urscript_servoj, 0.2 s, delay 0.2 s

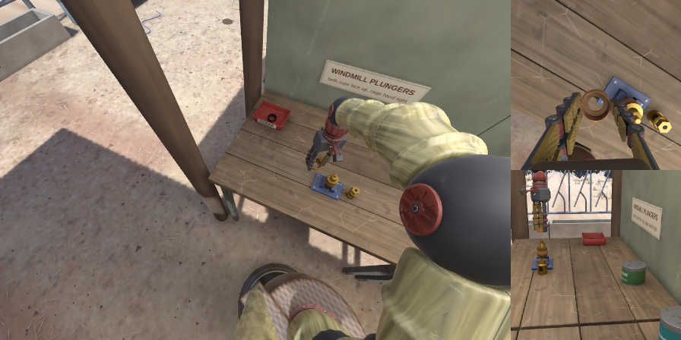R joints -42 12 25 90 0 51 -16, 454 386 1039, 0 0 -100, 85 -53 0, 46. Torso joints 243. Base. Camera 16 246 1715, 30 36 -88, 76 -65 0
servoj([-0.7347, 0.2174, 0.4440, 1.5793, 0.0043, 0.8969, -0.2786])
rq_move(165)
set_torso([0.243])
set_base([0.000, 0.000, 0.0000])

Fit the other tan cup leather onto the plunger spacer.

servoj([-0.6025, 0.1800, 0.4585, 1.6213, 0.0036, 0.8783, 0.2917])
rq_move(170)
set_base([0.000, 0.000, 0.0001])
